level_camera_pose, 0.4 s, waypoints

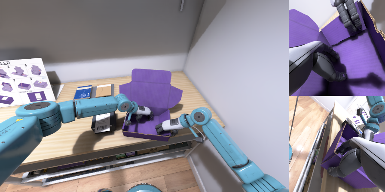R 115 559 254, -8 100 1, -98 -8 18, 44, tips 15 19 124, 21 78 125, 4 79 125. L 0 579 353, 0 100 1, -94 1 -35, 49, tips 15 -15 125, 21 -79 126, 4 -79 126. Base. Head 0 46. Camera 1397, 0 72 70, 100 0 0
R529640314492600501402492518044t500500500i500500500m500500500 L500645338500600501406501465049t500500500i500500500m500500500 B500500500 E500500

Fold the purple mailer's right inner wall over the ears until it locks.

R529642314497600500402497518035t500504500i500496500m500495500 L499647338500600500406500465052t503501500i501499500m500500499
